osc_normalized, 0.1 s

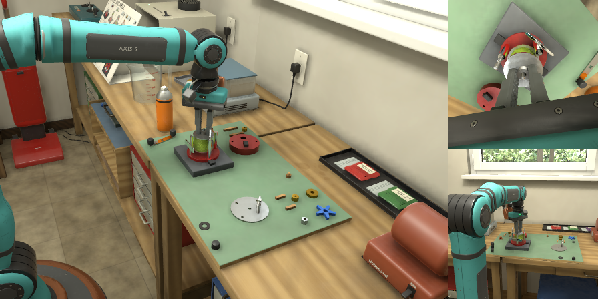R 568 -217 110, 0 0 -100, -53 85 0, 17. Camera -95 -883 621, 64 57 -52, 69 -72 6

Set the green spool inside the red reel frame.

[0.000, 0.000, 0.000, 0.000, 0.000, 0.000, 1.00]
